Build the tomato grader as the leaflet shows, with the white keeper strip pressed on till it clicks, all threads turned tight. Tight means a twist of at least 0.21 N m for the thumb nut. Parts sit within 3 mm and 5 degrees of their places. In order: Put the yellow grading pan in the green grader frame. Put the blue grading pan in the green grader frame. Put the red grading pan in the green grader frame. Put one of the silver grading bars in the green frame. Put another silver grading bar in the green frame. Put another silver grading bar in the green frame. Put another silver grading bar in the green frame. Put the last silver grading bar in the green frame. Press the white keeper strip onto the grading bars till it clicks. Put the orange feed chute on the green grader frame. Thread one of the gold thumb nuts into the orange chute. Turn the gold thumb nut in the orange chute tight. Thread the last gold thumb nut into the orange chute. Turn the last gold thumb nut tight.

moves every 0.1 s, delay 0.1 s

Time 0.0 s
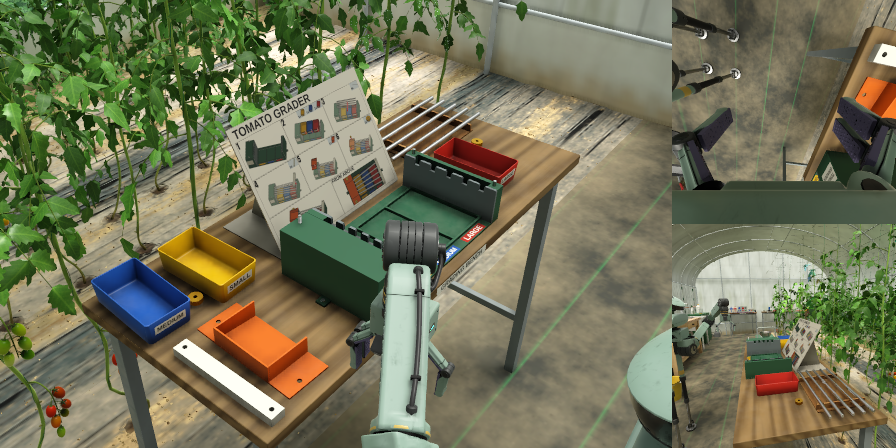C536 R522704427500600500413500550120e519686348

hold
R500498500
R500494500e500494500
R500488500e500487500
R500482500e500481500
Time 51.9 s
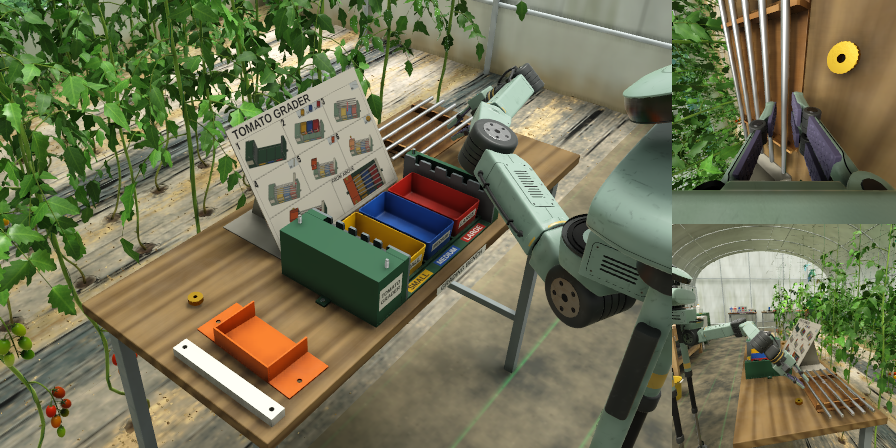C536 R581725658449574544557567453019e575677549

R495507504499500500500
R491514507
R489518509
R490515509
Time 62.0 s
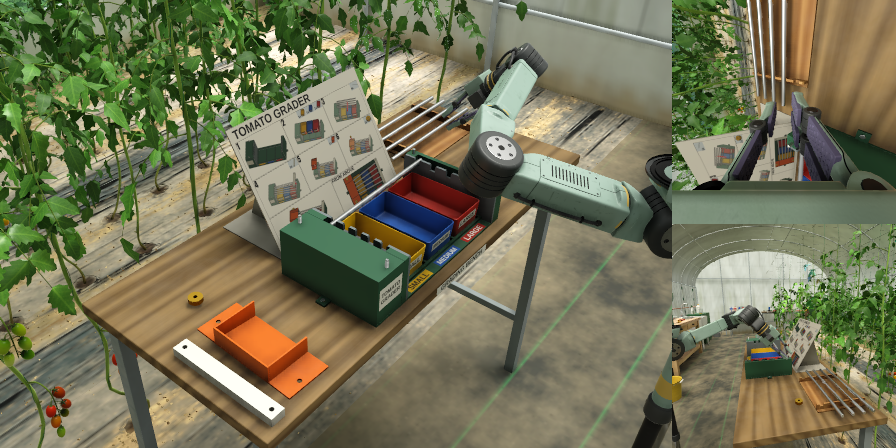C536 R573701631449574543557567453019e571669522

B497470500
B497474500
B497478500
B497482500
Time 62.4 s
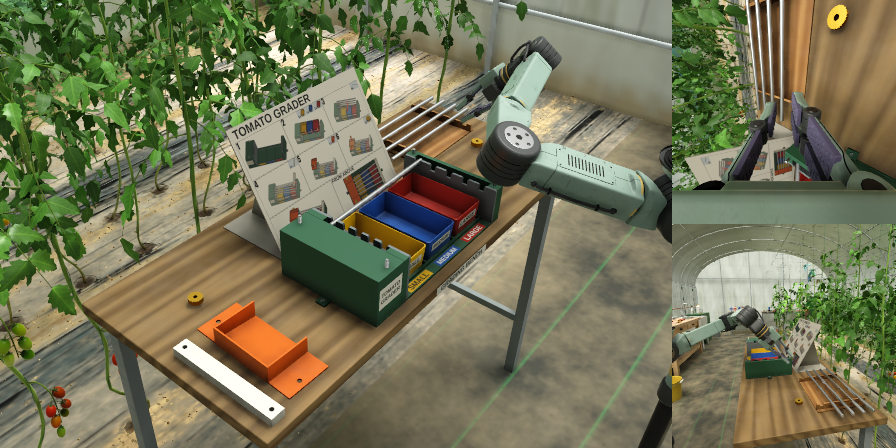C536 R583701640448574543557567453019e580669531

B498487500
B499492500
B500496500
hold
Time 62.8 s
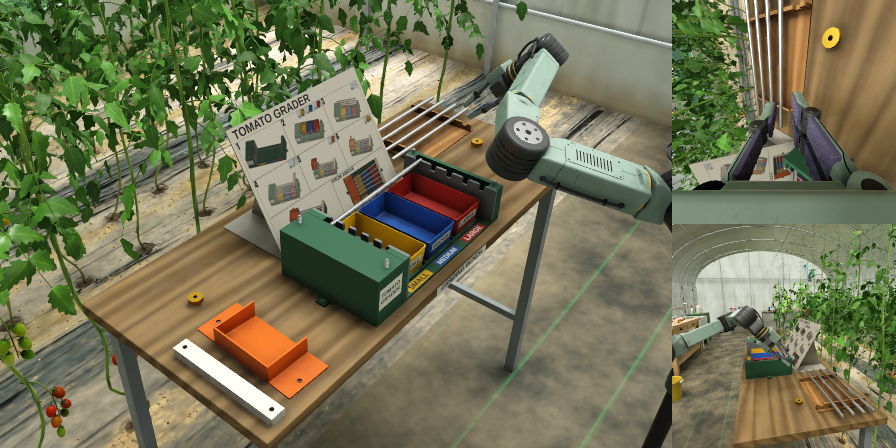C536 R587701644448574543557567453019e585669535

hold
R496499507
R491501515
R485510525
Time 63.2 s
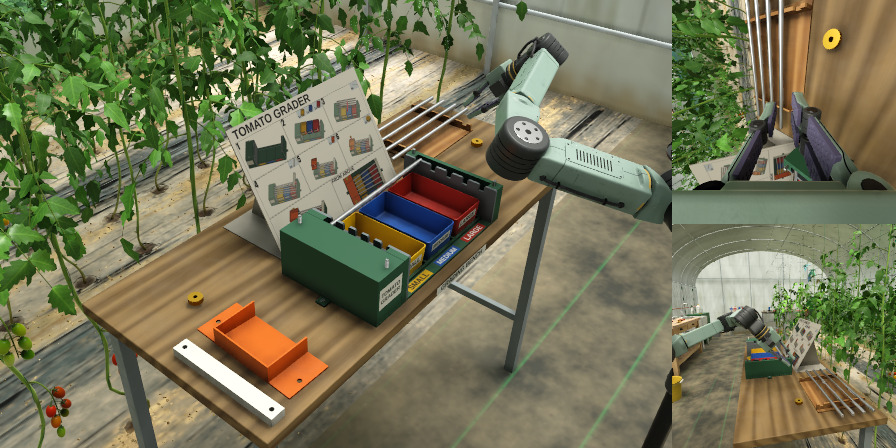C536 R586701645449574543557567453019e585669536

R482521530
R481528531
R482532528
R484535523
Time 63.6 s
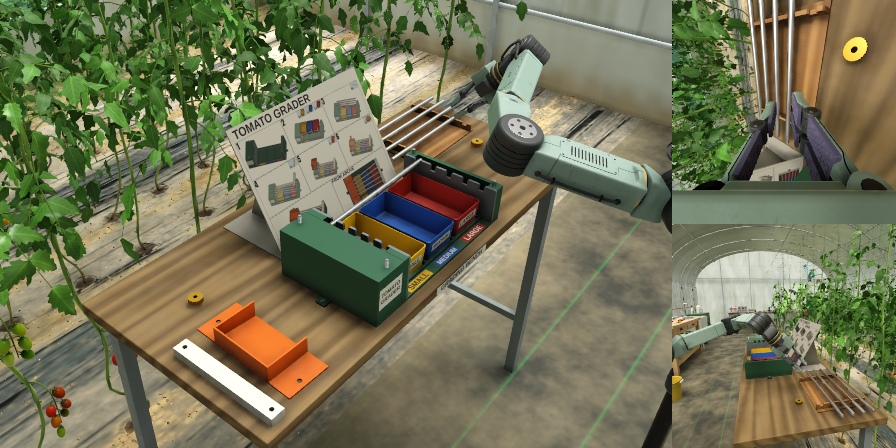C536 R580708657449575542558566452019e585672545

R487534517
R491528511
R495518506
R498509502
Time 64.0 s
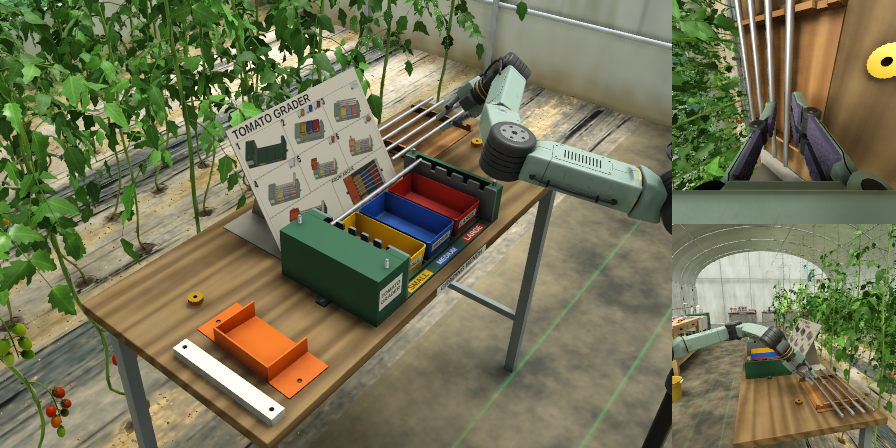C536 R574722665449575542557567452019e585680551

hold
hold
hold
R495508503500501500500
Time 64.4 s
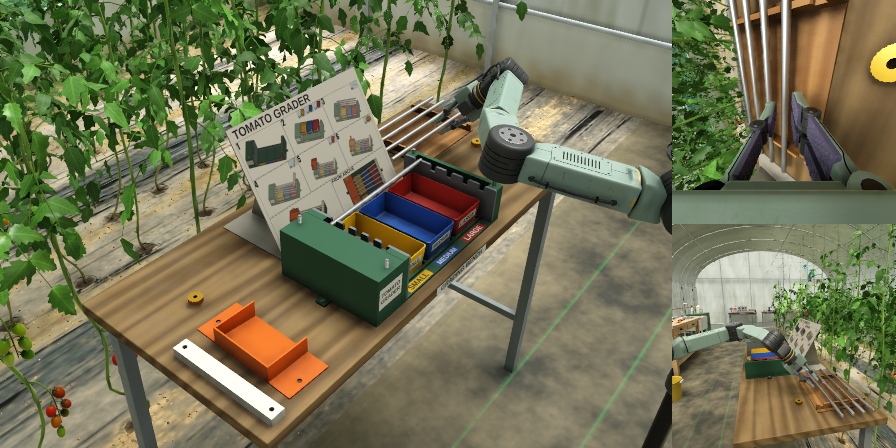C536 R573724665449574543557567453019e585681551

R490515506
R488517508
R490514508
R492512507
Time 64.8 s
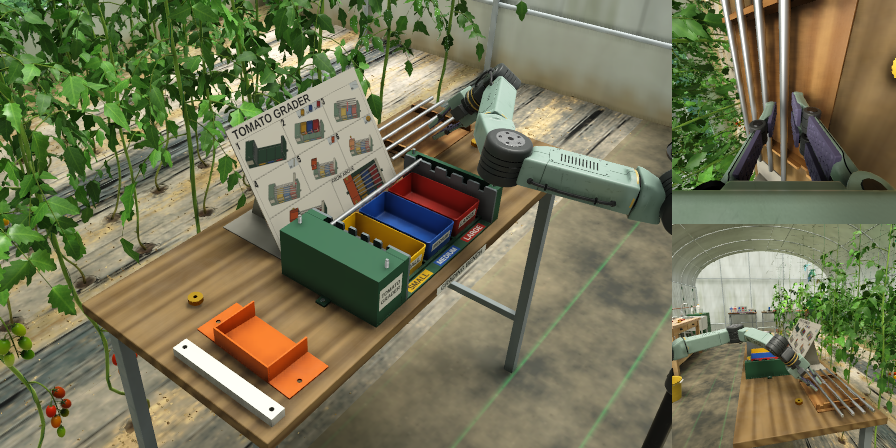C536 R570730668449575543557567452019e585684552

R495509505
R497504503
hold
hold
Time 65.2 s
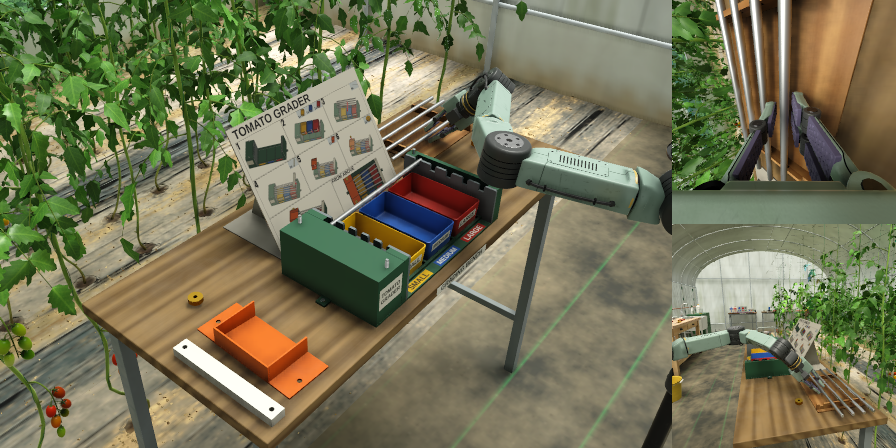C536 R568733670449574543557567452019e585686554

R500500499500500500481
hold
R500500500
hold
hold
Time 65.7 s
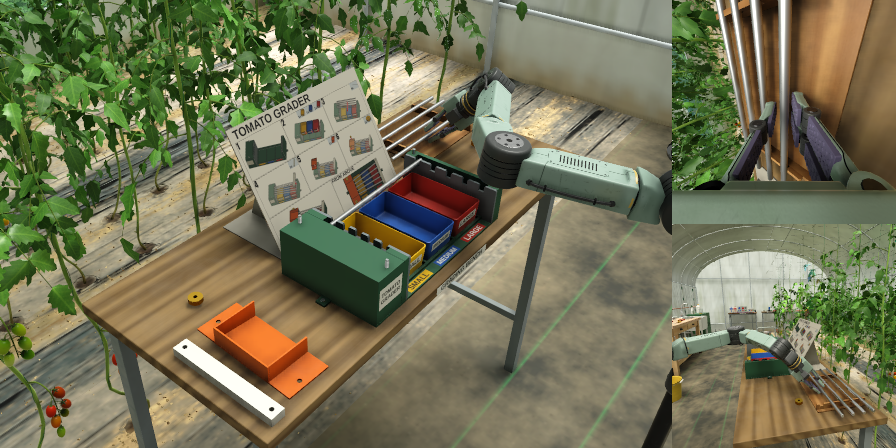C536 R568733670449574543557567452019e585686554

hold
hold
hold
hold
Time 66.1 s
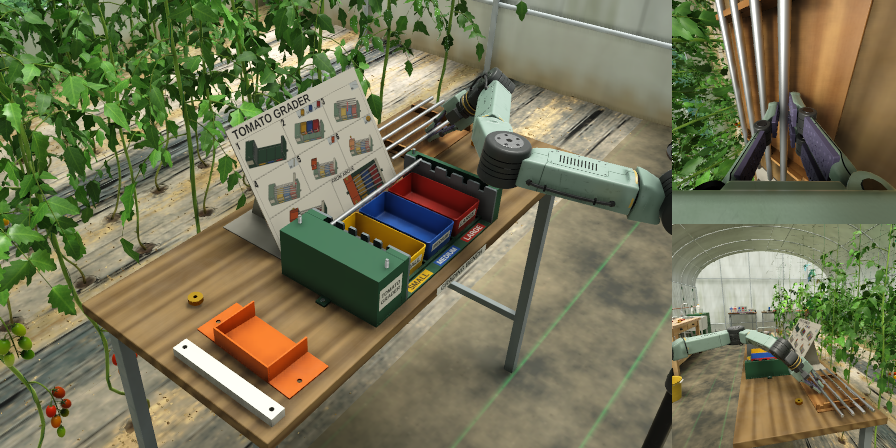C536 R568733670449574543557567452011e585686554

hold
hold
hold
R500486500
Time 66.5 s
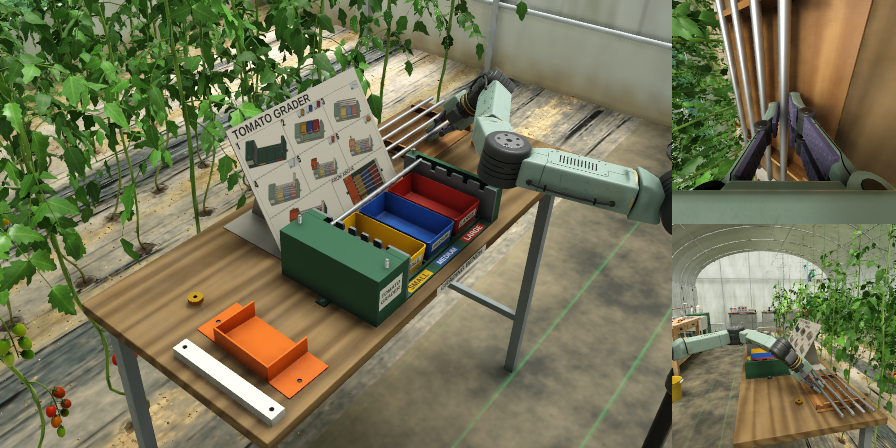C536 R568733670449574543557567452011e585686554

R500470499
R501455495
R502449489
R503454476500500501500e499479480
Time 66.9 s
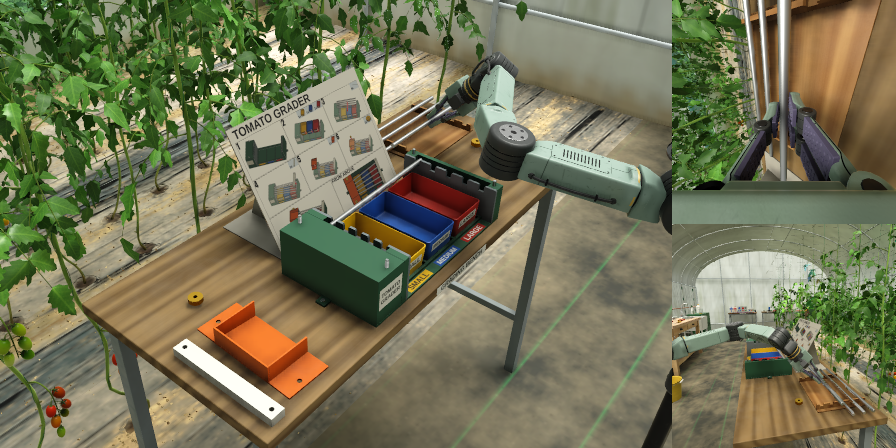C536 R568720668449574543557567452011e586680553

R503464463
R500480451499499501500
R495492446
R489499445
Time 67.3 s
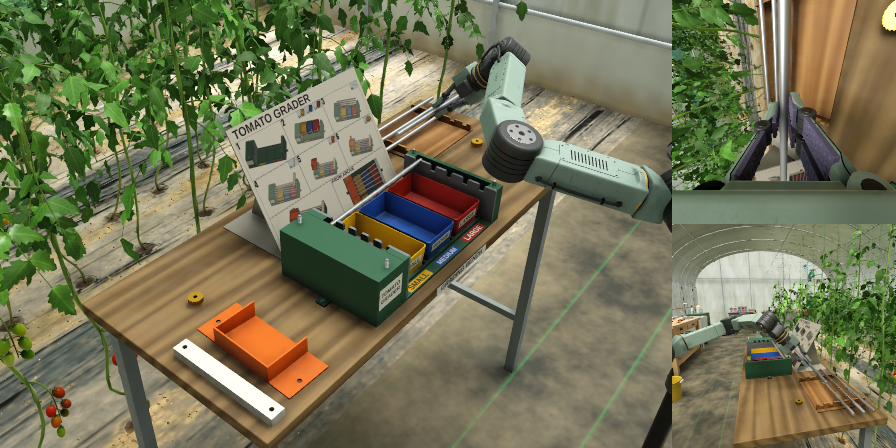C536 R568707652447574543556568452011e584673540

R484499444499500500500
R481499446499499501500
R479499446
R478499446499499500500e509509449
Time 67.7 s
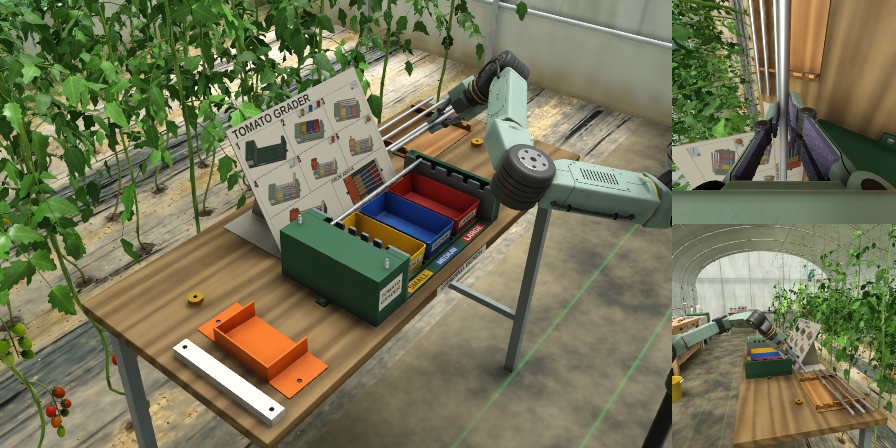C536 R561706629446573542556568452011e584673517

R477499447498499500500e511511451
R477499449
R476498448499499501500
R477498448
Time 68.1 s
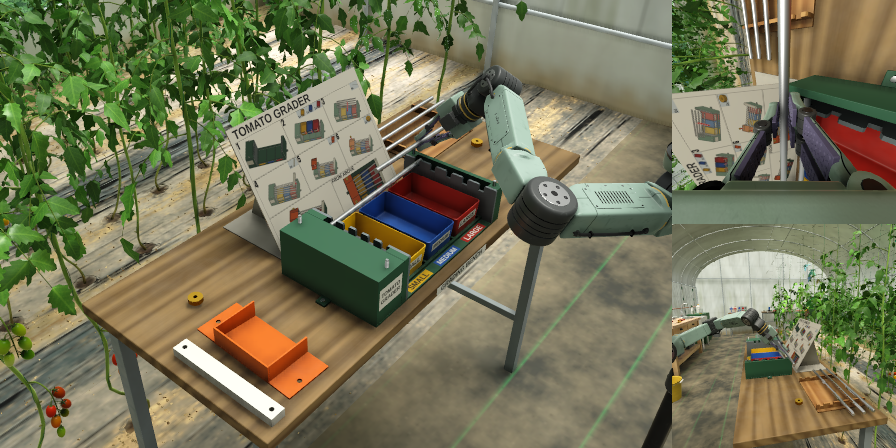C536 R551705607446574540556567451011e589677496

R477498447499499501500
R477498449
R477498449
R477499449499500501500
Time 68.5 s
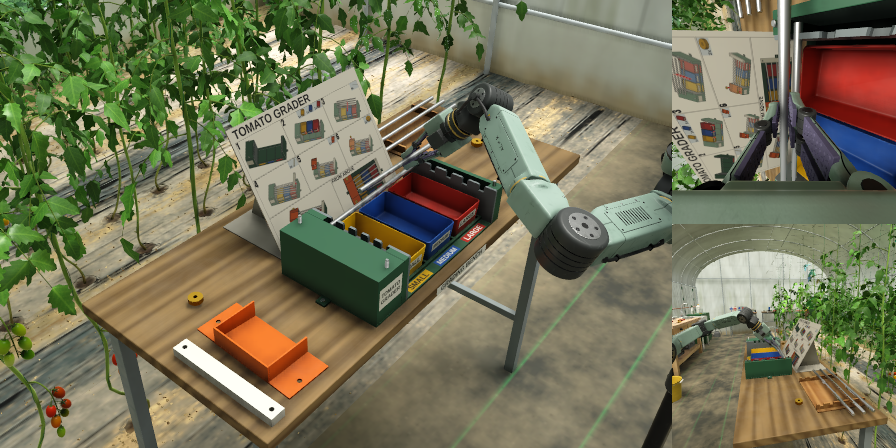C536 R541704585445574539555568451011e597681478

R479502452
R485507465
R490509478500499500500
R495507490
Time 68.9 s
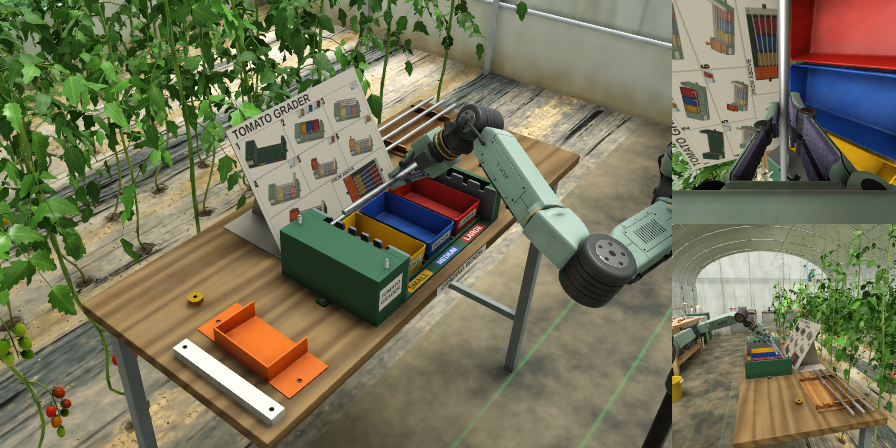C536 R533706568444573539555568451011e605686467

hold
hold
hold
R501507500
R501513499
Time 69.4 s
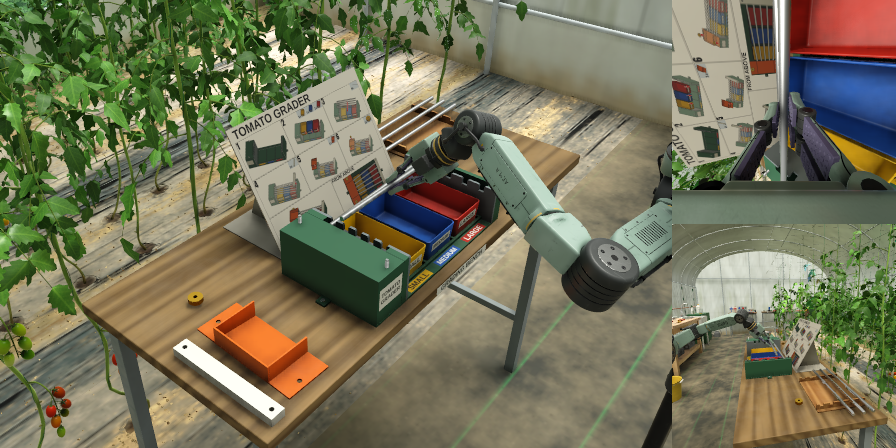C536 R532707566444573538555568451011e607688465

R500516499
R500514500
R500511500
R500508500
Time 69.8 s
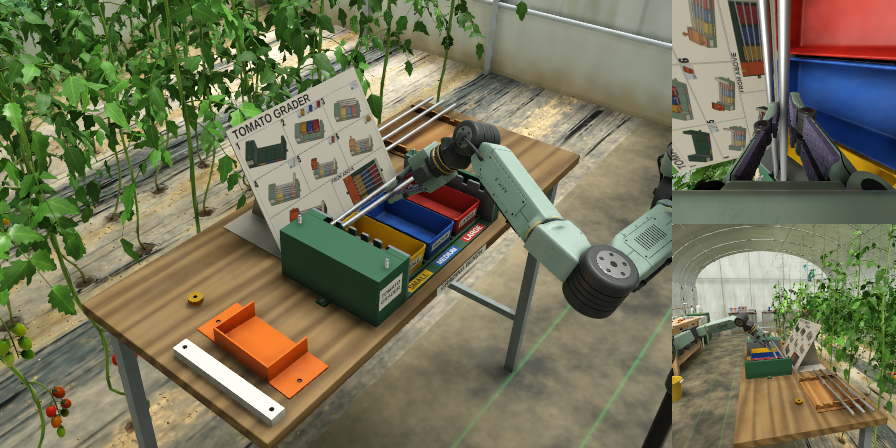C536 R532713566444573539555568451011e607691465

R500504500
hold
hold
R500500500499500500510
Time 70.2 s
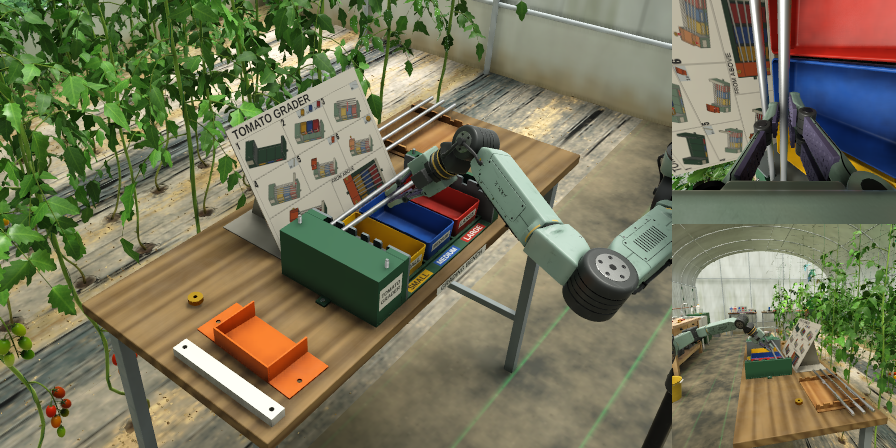C536 R532715566444573538555568451011e607692464

R500500500500500500508
R500500500500500500500
hold
R503494499
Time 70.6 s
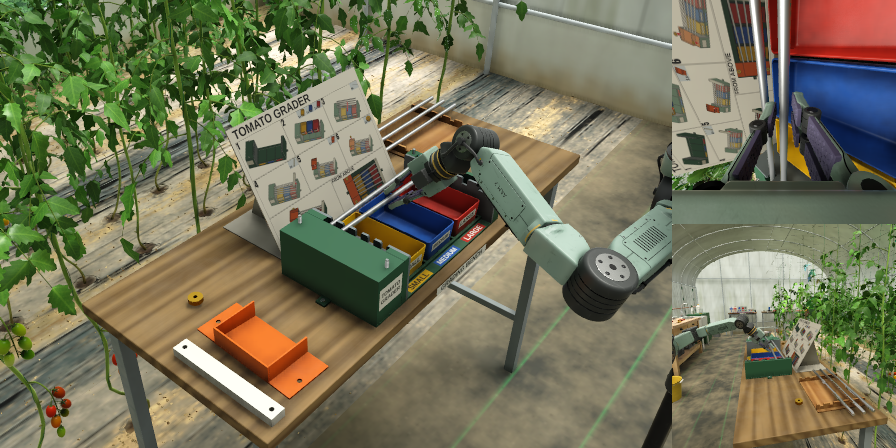C536 R532715566444574538555567451019e607692464

R508483496
R514472502
R518466517
R518473535500501499500
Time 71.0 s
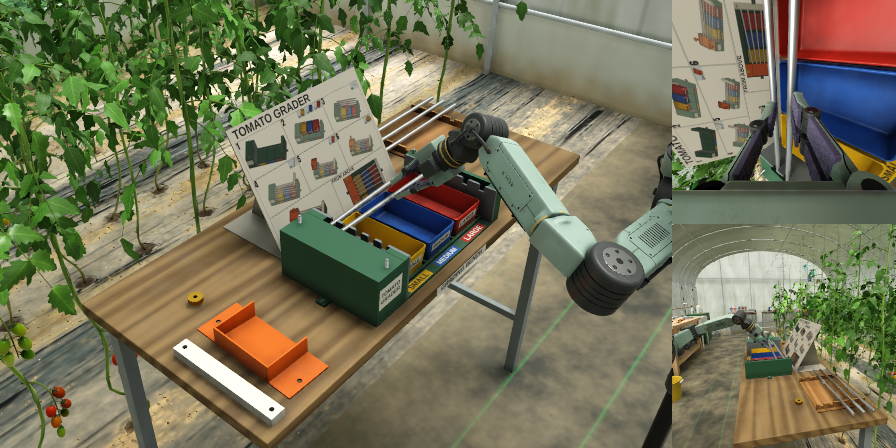C536 R537707566444573538555568451019e608688464

R517486546
R517498552501500499500e474489534
R516504554
R515506555
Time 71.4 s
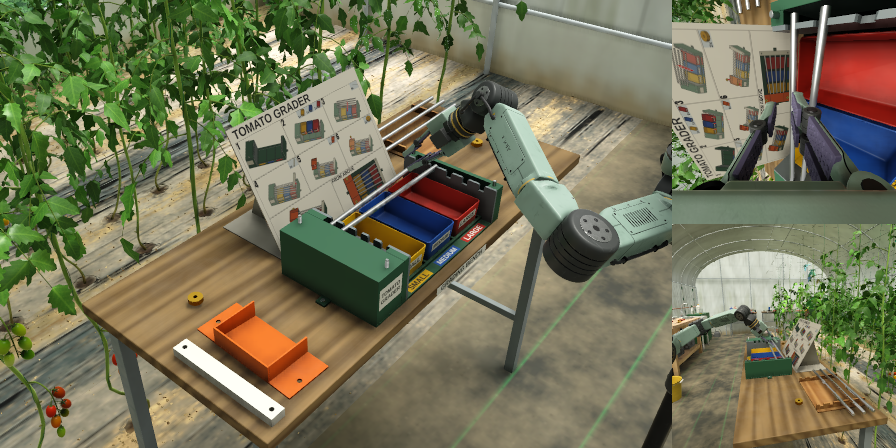C536 R544702586445574539556567451019e600680475

R515505553501501500500
R516506554501501499500
R515506553501501499500
R516507555
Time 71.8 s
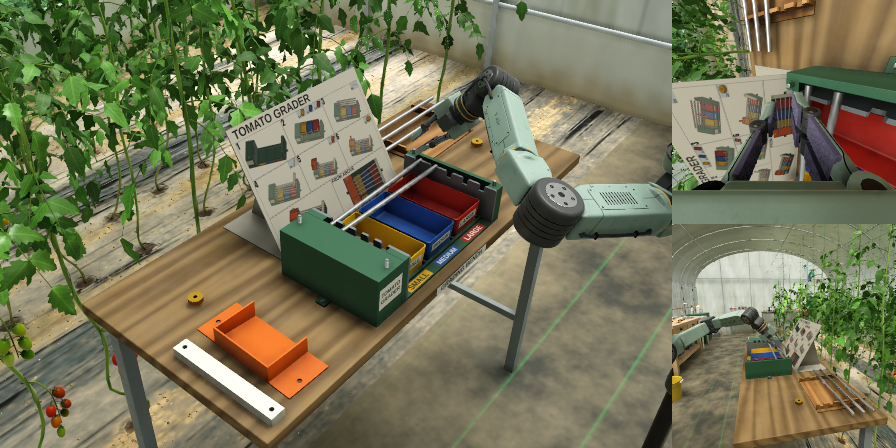C536 R551704609446574540556567451019e590676493

R515506554501501500500
R515506554
R515506553502500499500
R516506554
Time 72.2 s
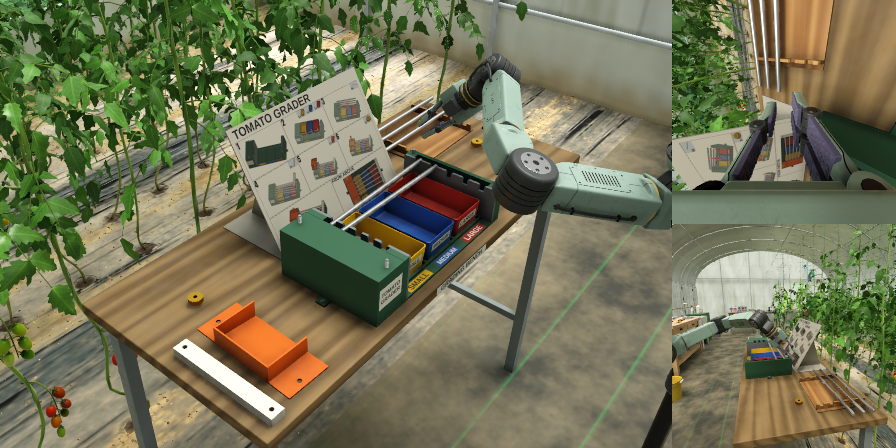C536 R558707631447574541556567451019e585673514

R515506554501501499500
R514509554e500506552
R513513552501501500500
R510520549
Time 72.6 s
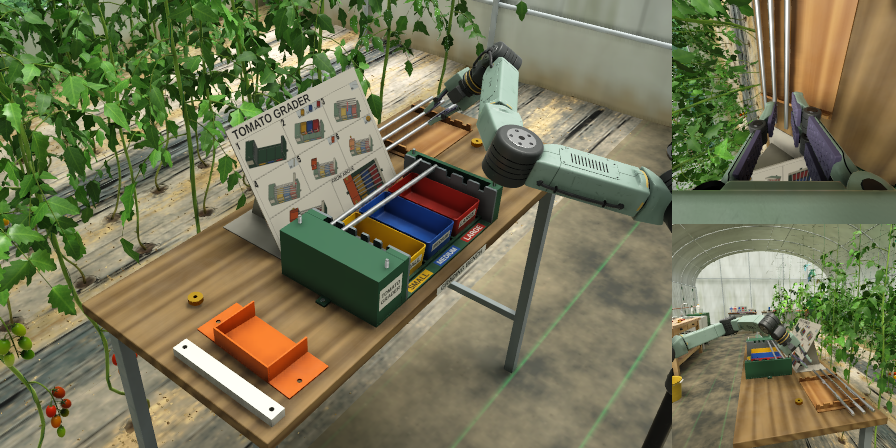C536 R565710655448575542557566451019e584674537

R505528543
R500531532501500500500
R497527518
R497518507
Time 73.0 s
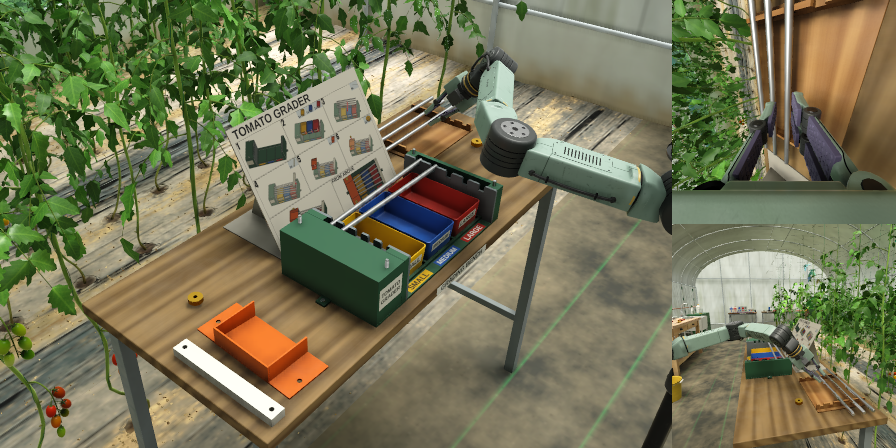C536 R567722671448575542557567452019e586679555

R498508502501501500500
hold
hold
hold
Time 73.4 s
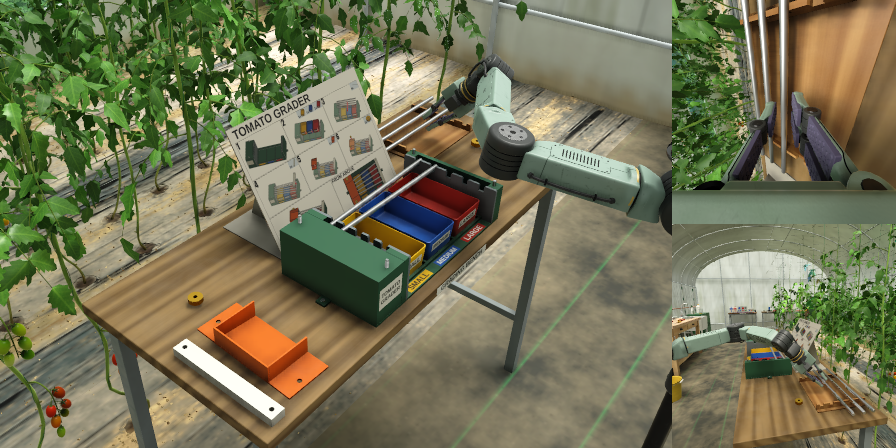C536 R566725672449574543556567452019e586682556

R495507504
R490514508
R489517510
R490515508
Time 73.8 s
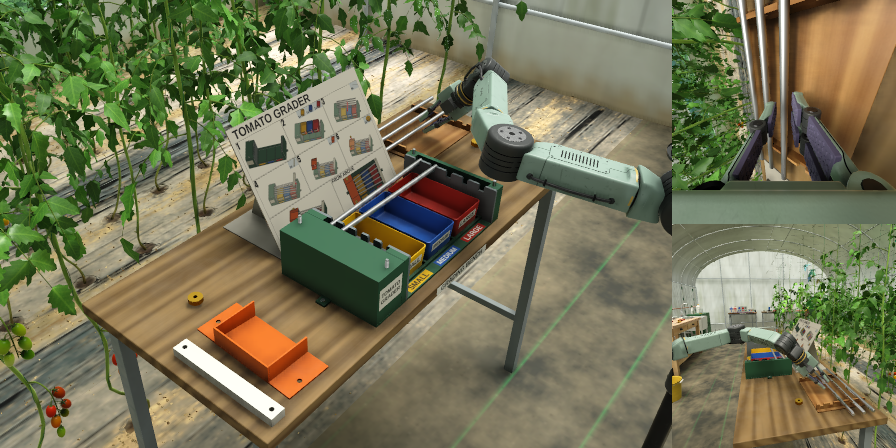C536 R564729674449574543557567452019e587684557

R492511506
R494508504
R497504503
R499501501
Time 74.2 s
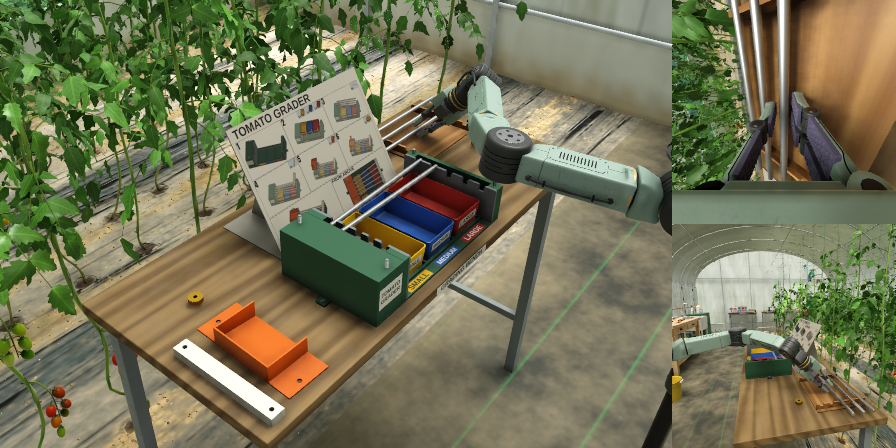C536 R561733677449574543556567452019e587687560

hold
R500500500500500499481
R500500500
hold
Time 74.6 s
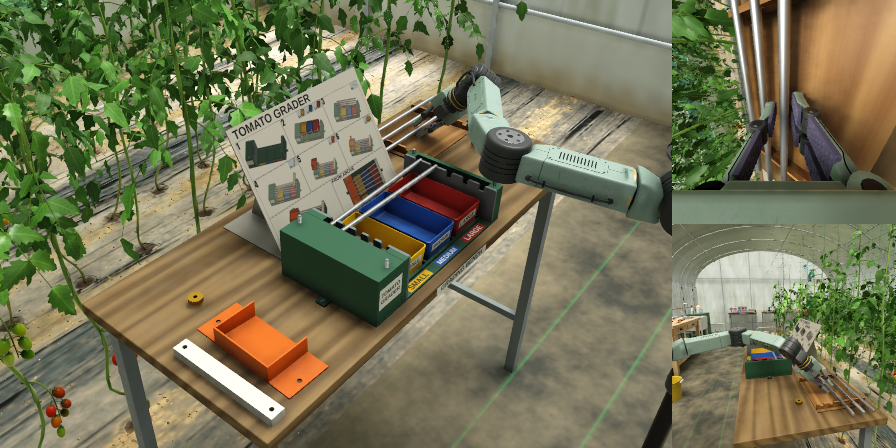C536 R560733677449575543557567452018e587687560

hold
hold
hold
hold
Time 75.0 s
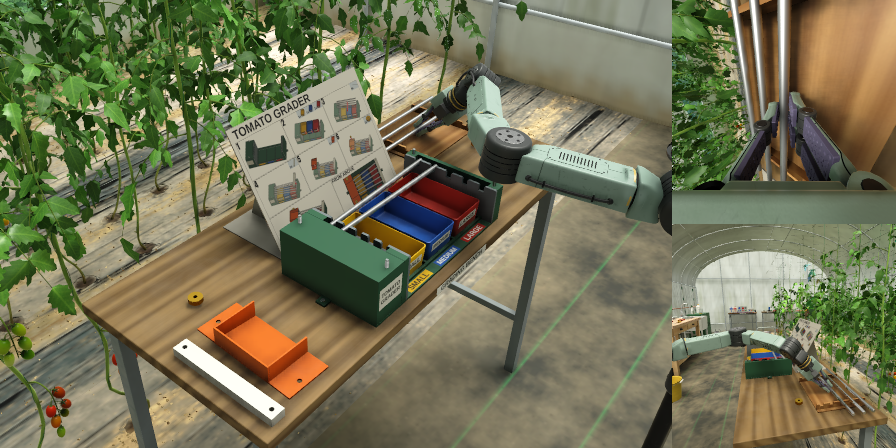C536 R561733677449575543557567452011e587687560

hold
hold
hold
R500487500
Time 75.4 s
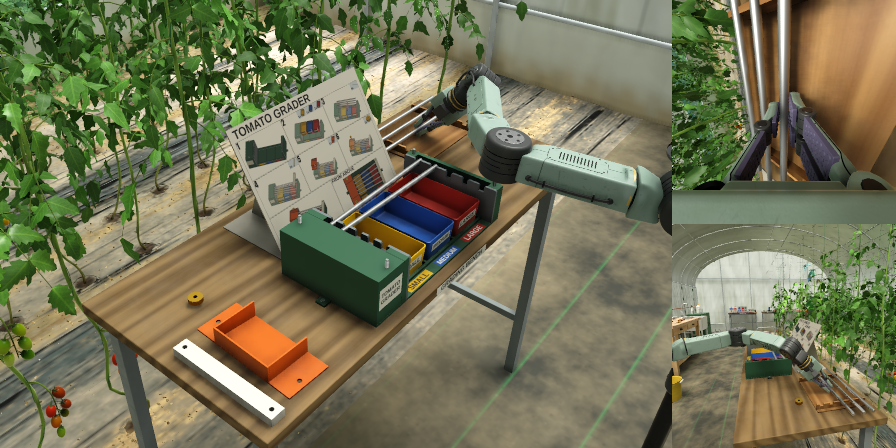C536 R561733677449575543557567452011e587687560

R500472499
R501457497
R503450493
R505447487500500501500
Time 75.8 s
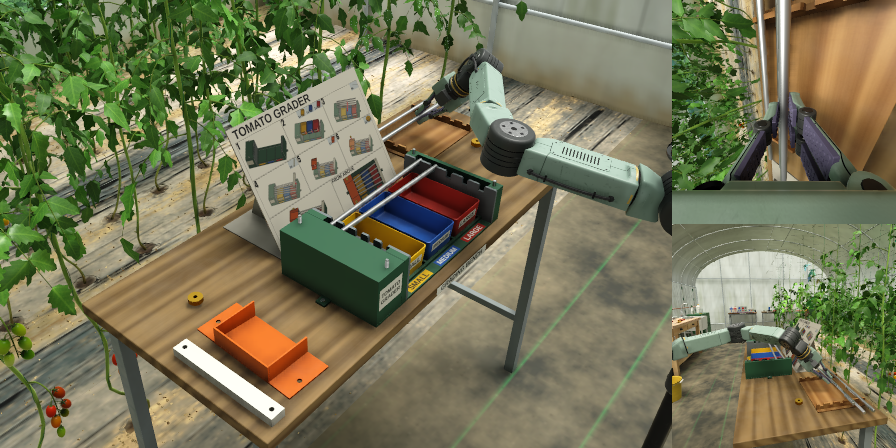C536 R561720676449575543557567452011e588682560

R509453479499500501500
R513463468
R516475459e494488464
R515488452499500500500e493494457
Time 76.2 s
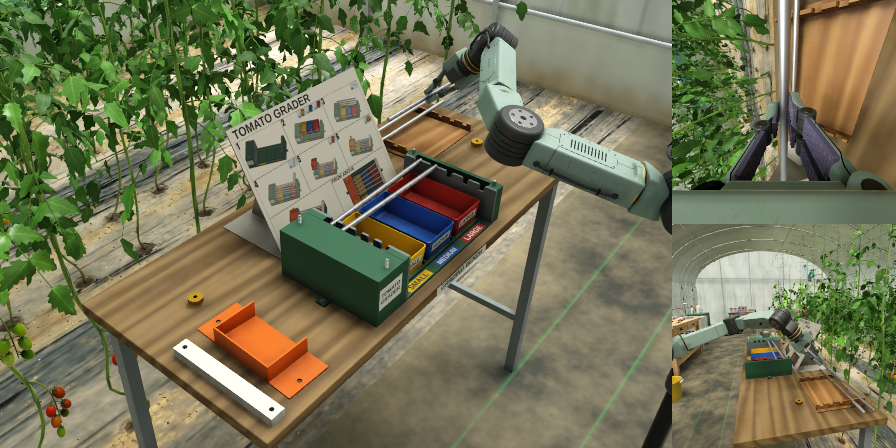C536 R565702665449574543556567451011e588671552

R511498449
R504502446
R498502446499500500500
R492503445
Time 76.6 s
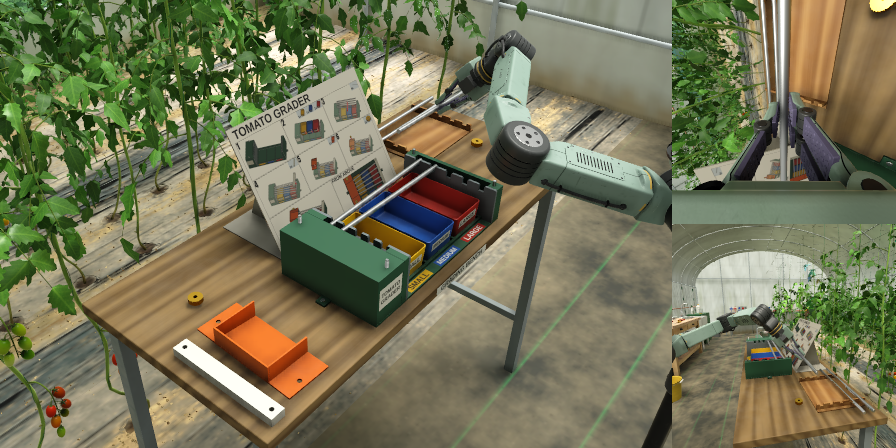C536 R568700643448574543556567451011e585669532

R488503447498500500500
R485503448
R483503447499499500500
R482502447
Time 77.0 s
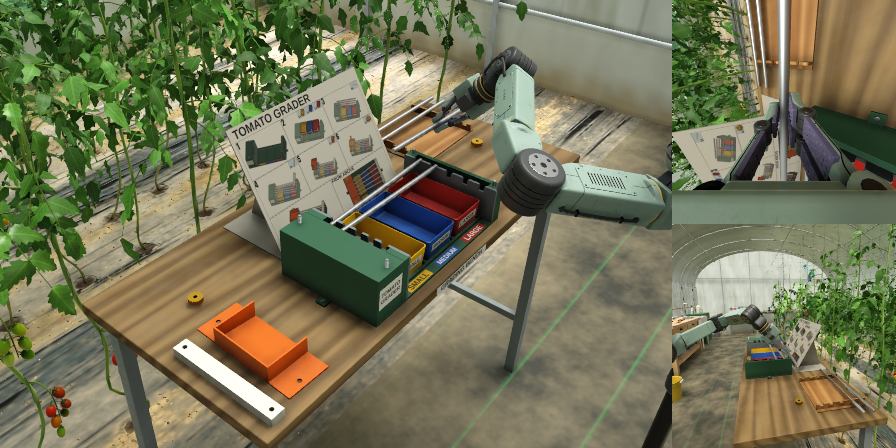C536 R563701621448575542555566450011e586671510

R481502448499500500500
R481502449
R481502448499500501500e519518456
R481502449e521517459
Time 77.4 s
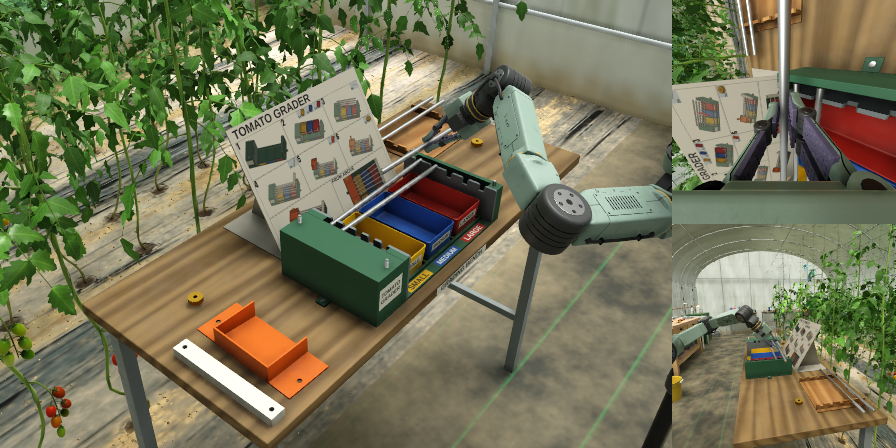C536 R555702599448575541555566449011e592676489

R481502450e523515462
R482502449499500500500e524514466
R482502449
R482503450
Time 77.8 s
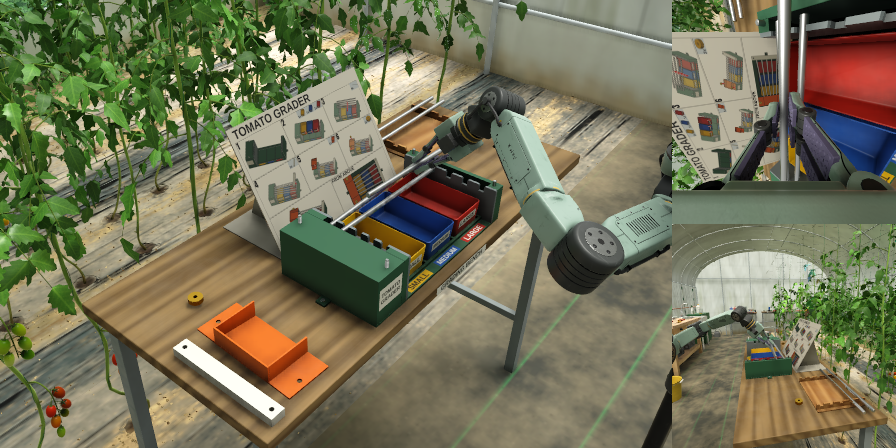C536 R547703578447575541554566448011e602684472

R483506454499499500500
R488510466
R493511480
R497507492
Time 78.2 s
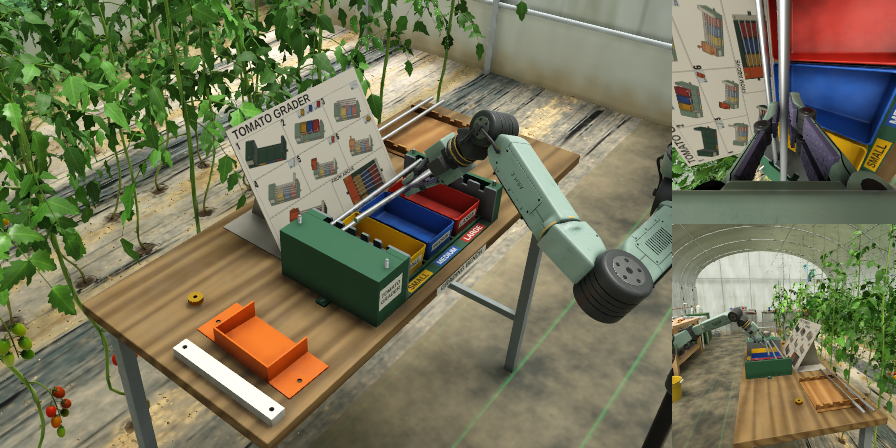C536 R540706561447575540555566448011e611690461

R499502498
hold
hold
R500507501
R501513501500500501500
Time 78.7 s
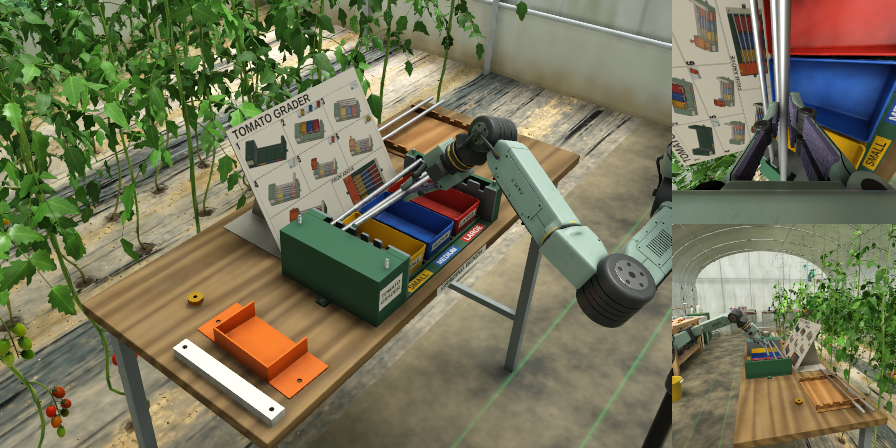C536 R540707560447575540555566448011e612691460

R501515501
R501514500
R500511500
R500508500
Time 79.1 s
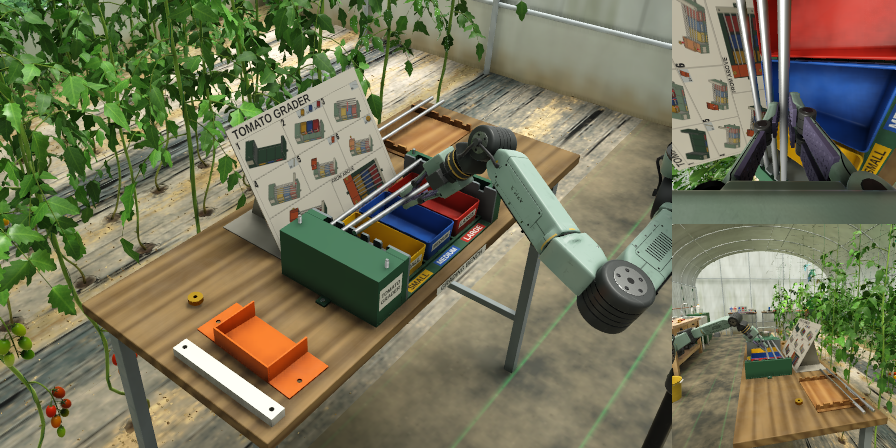C536 R540713560446575540554566448011e613695459

R500504500
hold
hold
R500500500500500500510
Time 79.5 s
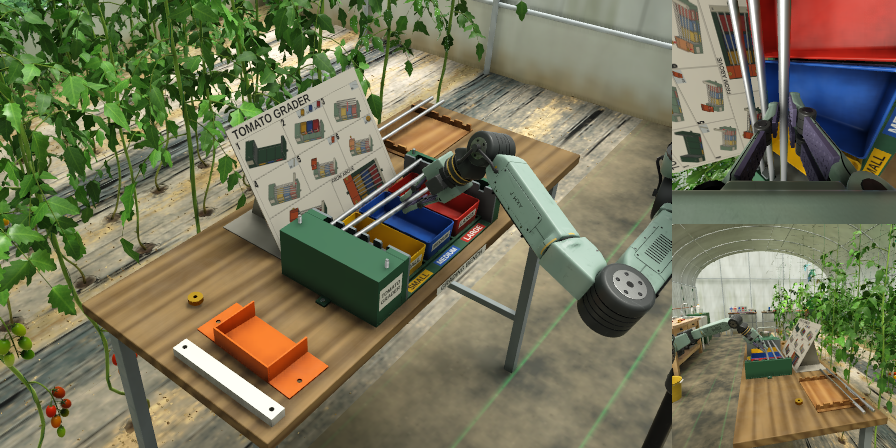C536 R540715560446575540554566448011e613696459

R500500500500500500508
hold
hold
R501498499
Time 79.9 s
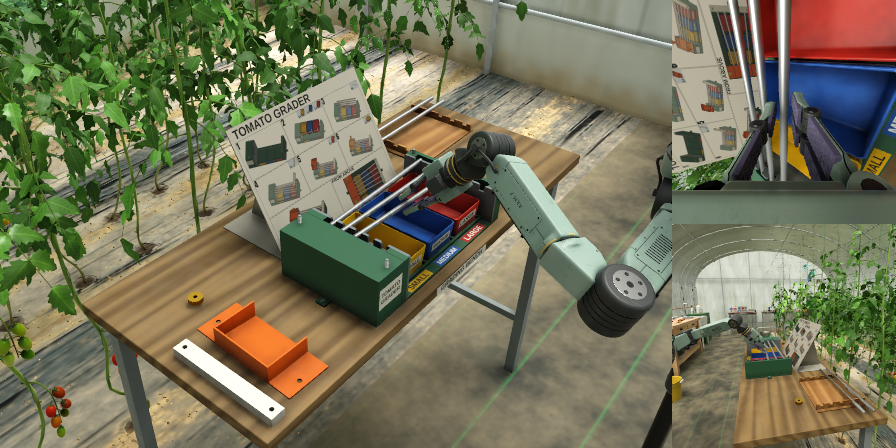C536 R540715560446575540554566448019e613696459

R505489497
R510477497
R513469509
R513467526
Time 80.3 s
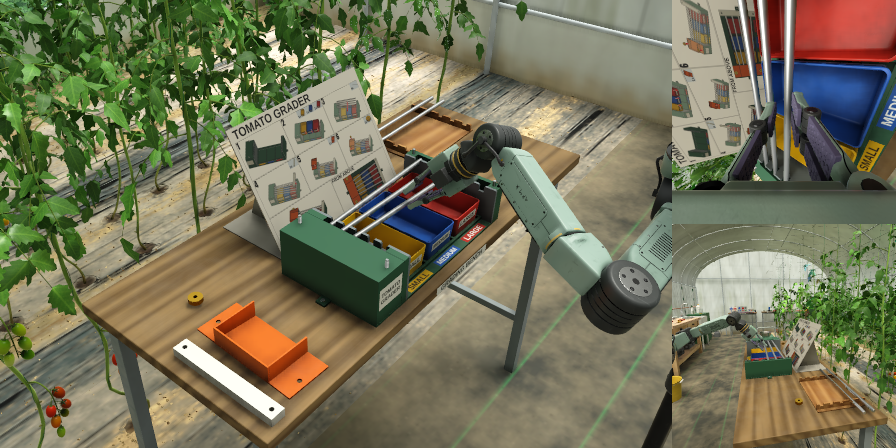C536 R543709559446574540554567449019e614693458

R511477543
R509491551501500499500
R508500555
R508504554
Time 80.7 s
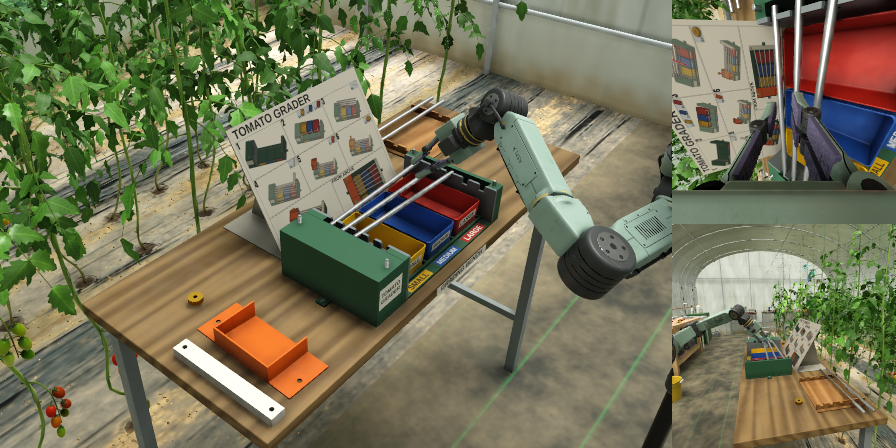C536 R548701577447575540555566449019e605683468

R507505555501500500500
R507506554
R507506555501500500500
R507506554501500500500e478498548
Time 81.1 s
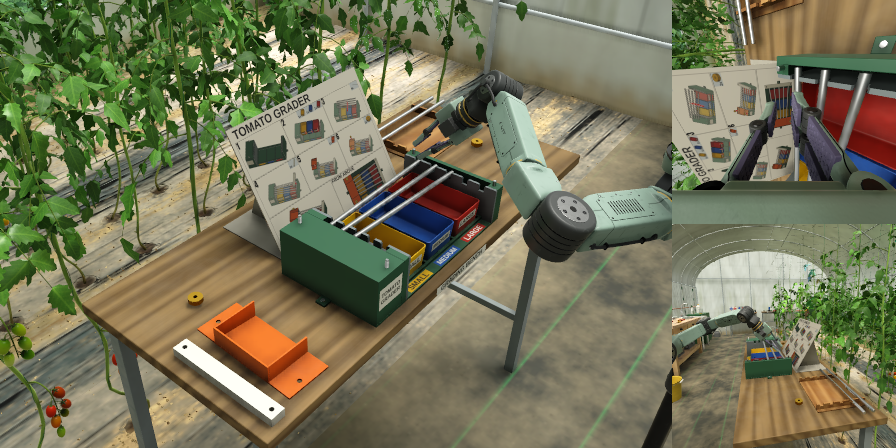C536 R551703601447575540555566449019e593678486

R507505555e481497549
R507506554501500499500e485496548
R507505554e488497550
R507506555502500500500
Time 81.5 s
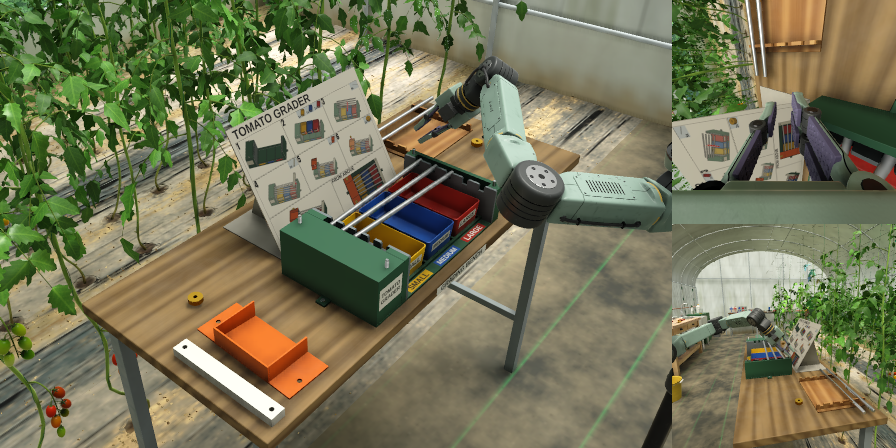C536 R554706624448575541556566450019e586676507

R507506555
R507506555501500500500
R506506554501500500500
R506507555
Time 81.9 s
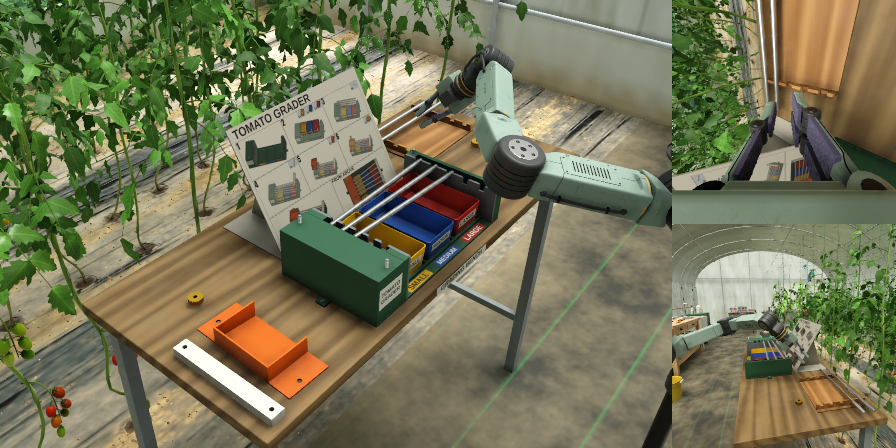C536 R558708647448575542556566451019e583675529

R505510553501500500500
R504516551
R500524546501500500500
R497530538
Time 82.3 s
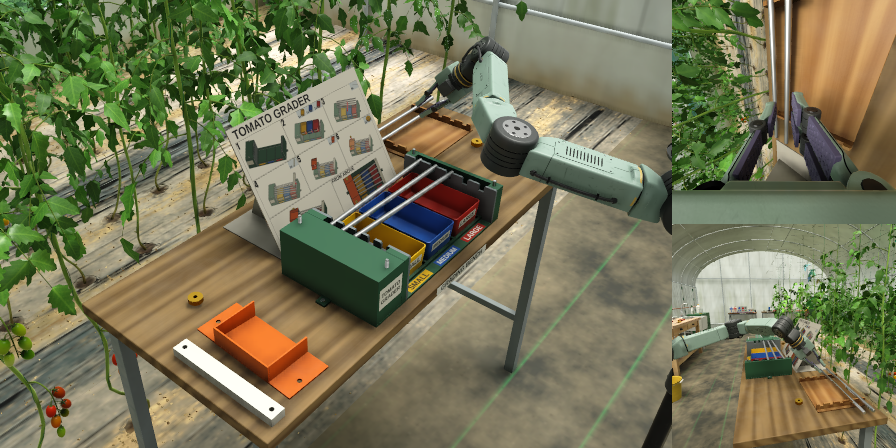C536 R560713669448575542557567452019e586677552

R495529524
R495523512501501500500
R496513504
hold
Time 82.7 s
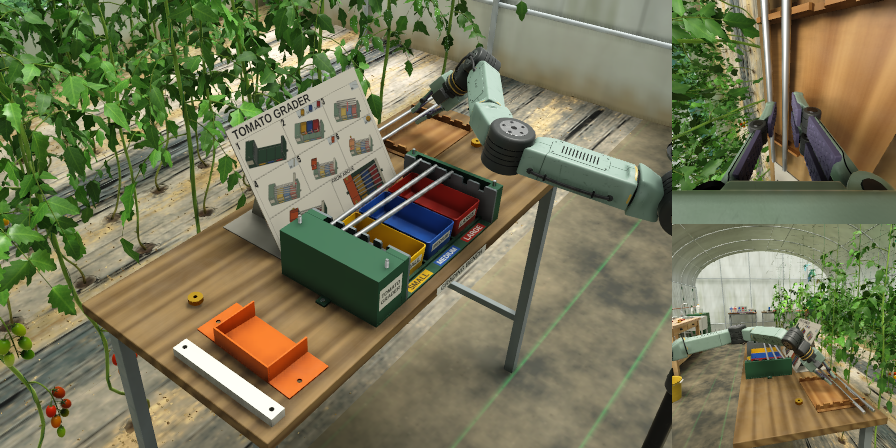C536 R559724679449574543557567452019e589683562

hold
hold
hold
R495508503
R491514507
